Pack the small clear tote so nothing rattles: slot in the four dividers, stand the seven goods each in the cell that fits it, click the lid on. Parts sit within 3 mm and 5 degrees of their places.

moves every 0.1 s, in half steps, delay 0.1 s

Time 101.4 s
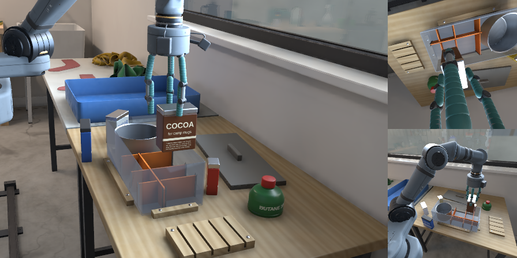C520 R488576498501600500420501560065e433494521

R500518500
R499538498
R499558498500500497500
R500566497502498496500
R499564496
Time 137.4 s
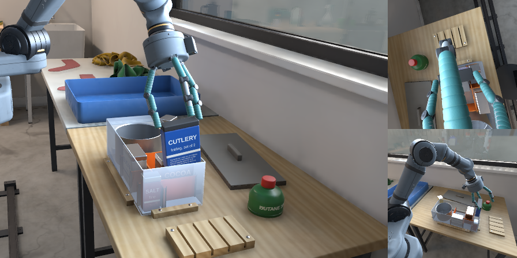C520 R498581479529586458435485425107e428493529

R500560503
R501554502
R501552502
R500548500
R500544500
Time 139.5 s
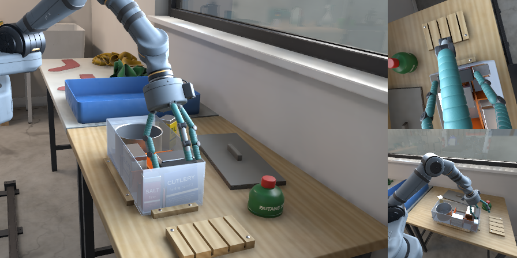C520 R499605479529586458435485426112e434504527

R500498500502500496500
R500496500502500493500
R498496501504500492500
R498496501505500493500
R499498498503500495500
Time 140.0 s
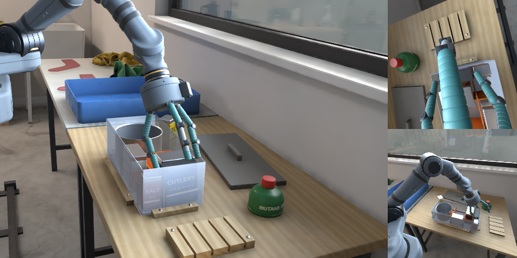C520 R499604480534585460434491425112e432503527

R502498499503500495500
R508500504
R512500506
R512502506
R508500504
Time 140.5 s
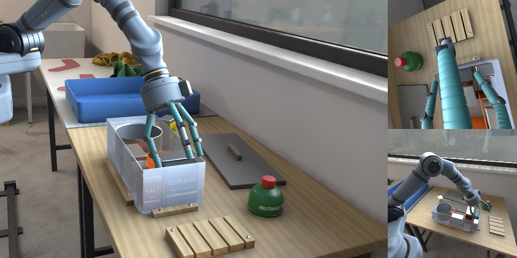C520 R501604480535585461434494425112e432503526

R505500503
R501496502
R499492498
R496480498
R496466498
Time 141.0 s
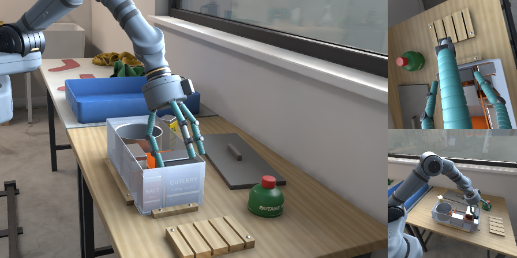C520 R501602480535585461434494425112e432502527

R497466500
hold
R499498498
hold
R500500500
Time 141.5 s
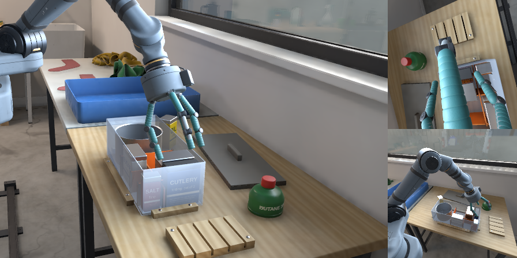C520 R500597480535585462434494425112e430499527

R511500501498496501460
R531498504497486502460
R559498507497476505460
R583498508496466508464
R600498510495458509500
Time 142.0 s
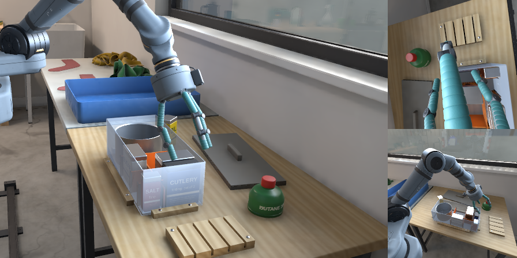C520 R509597482538585464444490418094e435500525

R611498512493452511500
R615500513492450509500
R615504513492452506500
R610512513492452503500
R603522511493454501500
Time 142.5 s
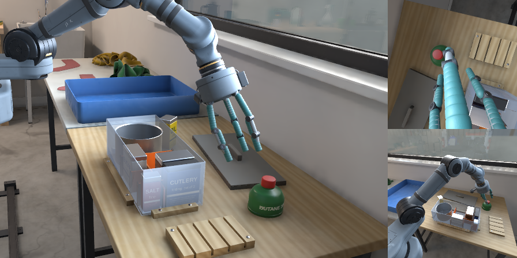C520 R542598485542587476490478403070e457512514

R581528509494464499500
R551534506497478500500
R527528505499488498500
hold
hold
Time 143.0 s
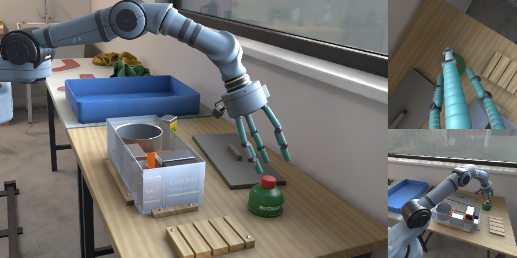C520 R554605487545587481508475404070e464525509

R502500499500500497500
hold
R500500500
hold
hold
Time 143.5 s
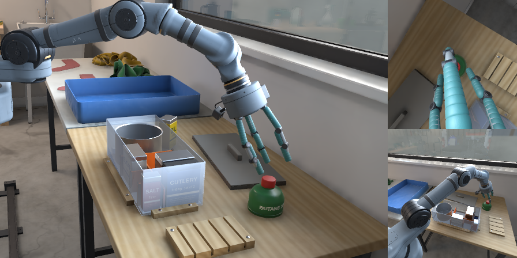C520 R554604486546587482508475404070e464525509

R505520496
R511538494
R514546492
R512540493
R506524495
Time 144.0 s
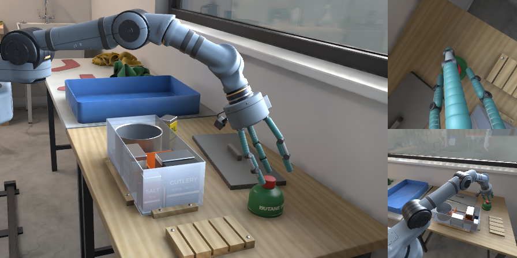C520 R557613485546587481508475403070e466533508

hold
hold
hold
R500500500500500500463
hold
hold
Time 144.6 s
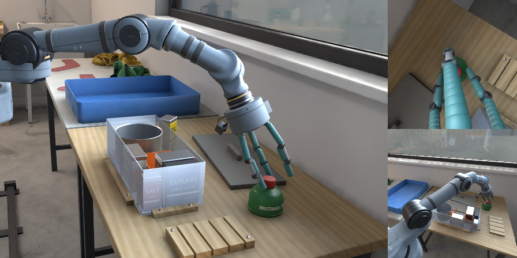C520 R557614485546587481508475404069e467534508

hold
hold
hold
hold
hold
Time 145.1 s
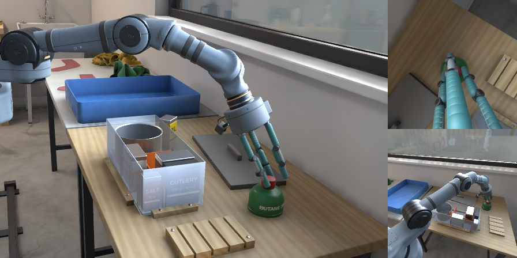C520 R557614485546587481508475404042e467534508

hold
hold
R500496500
R498476501
R497450502501504502500
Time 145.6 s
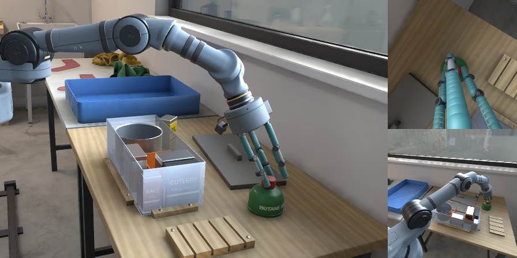C520 R557613485546587482508475404041e466532508

R483420508505514503500
R466402514509526505500
R446406525515540509500
R431420532517554512500
R425440534517562515500
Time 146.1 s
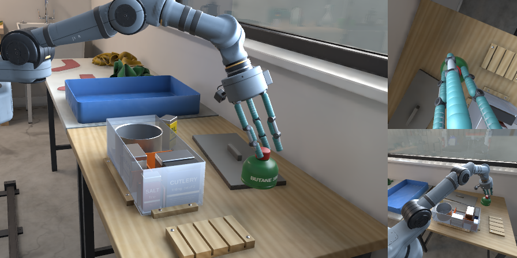C520 R548592489537591480486484402041e462518512

R422456536514564514500
R422468536511564514500
R419474536508564514500
R420476538504566512500
R419480536502566512500
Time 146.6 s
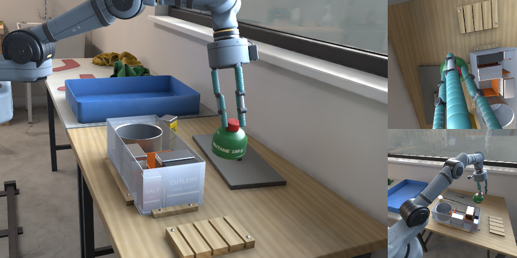C520 R530582498515596476439490421041e459514519

R419480536499564511500
R418482535494566512500
R420482535492566512500
R420484538489566511500
R419488536486564511500
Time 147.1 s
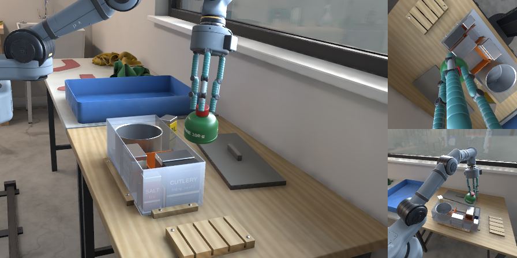C520 R509576507491596472406482470041e457510527

R419492536483562511500
R420498535479562509500
R426508533479558509500
R443524525482542506500
R466532514488526504500
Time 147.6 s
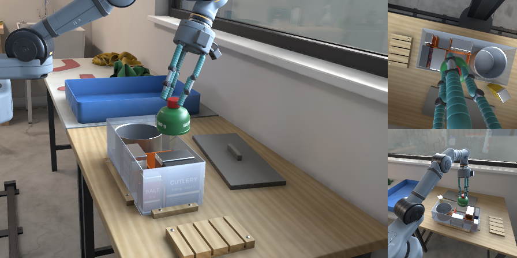C520 R488575517467589470408475529041e454509535

R482522506
R496508501
hold
R500498500
R500502500
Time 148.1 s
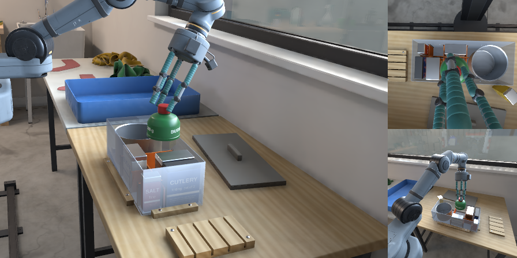C520 R483580519461587469412475541041e453510538

R500518500
R500538500
R500558503
R501568502
R501566502
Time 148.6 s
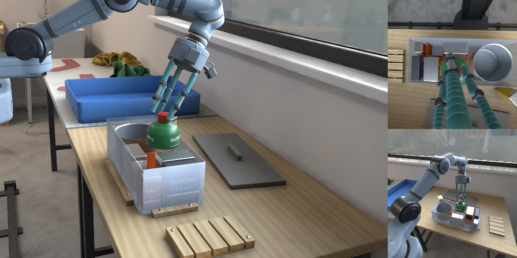C520 R483590519461587469412475541041e455514539

R501560502e503532510
R501554502
R500550500
R502546499
R502542499
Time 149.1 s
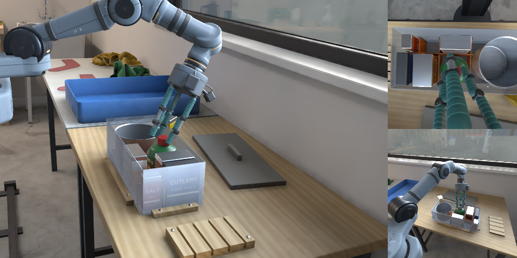C520 R483606519461587469412475541041e457523541

R500536500
R500524500
R498512501
R501502502
hold
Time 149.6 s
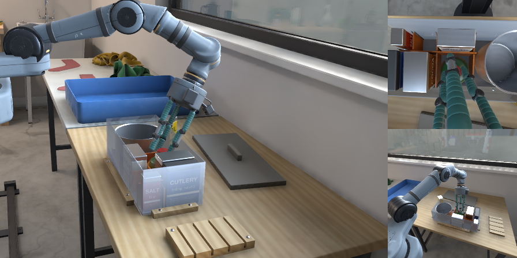C520 R484613519461587469412475541041e458526541

hold
R499500498500500500515
hold
R500500500
hold
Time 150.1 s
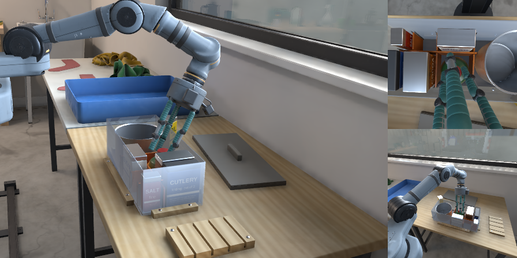C520 R484613519462587469412476541047e458526541

hold
hold
R500498500
R502486503
R507472505
R505456503
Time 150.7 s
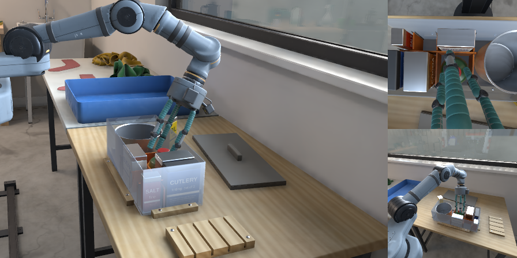C520 R484611519462587469412476541056e457525541

R501448502
R500452500
R500464500
R500482500
hold
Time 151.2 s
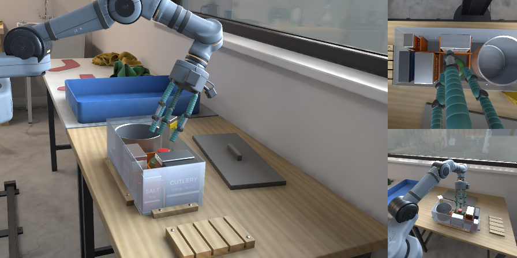C520 R485600520462587469412476541056e456519540

hold
hold
R501496514508490501524
R502494532515476503500
R503490549521460504500
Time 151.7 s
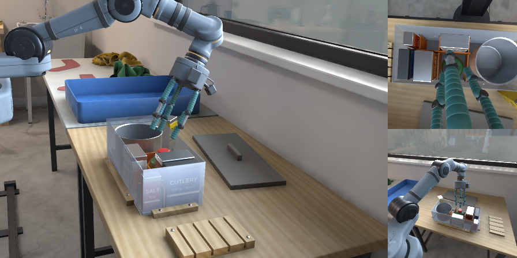C520 R485599523463588471409473532063e455518541

R506488562527450505500
R505488567529444505500
R505488567531442504500
R505486567530442502500
R505486570528440500500
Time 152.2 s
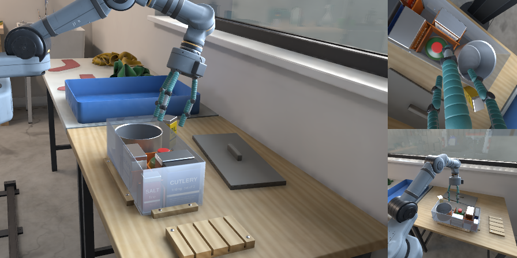C520 R486596539472593478407468480080e451512547

R505486570526440500500
R506486569524440499500
R505488567523440497500
R505488567520440497500
R506490569519438495500
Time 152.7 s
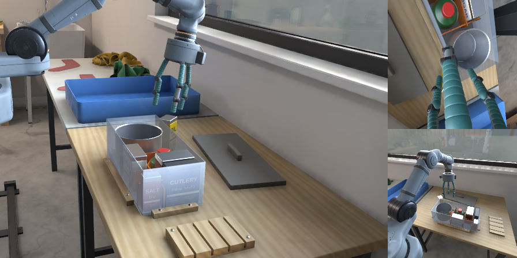C520 R488592560485598487440481422080e443504554

R506494569519438495500
R506502569518438494500
R506510569517438492500
R505528565514440492500
R505546557511446491500
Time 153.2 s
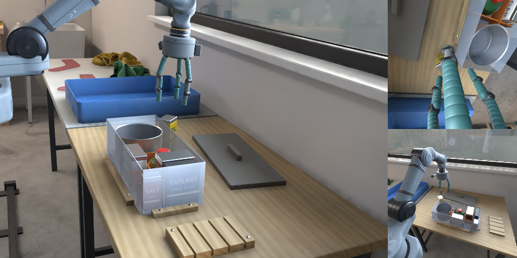C520 R489594579496600497494497400080e440503561

R504554538508466494500
R501548517505486496500
R501528504
R500510500502500499500
hold
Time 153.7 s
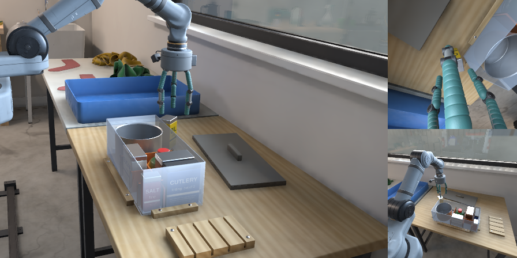C520 R490604584499600500511500401080e440506564

hold
R502512499
R502526499
R500532500500498500500
R500530500
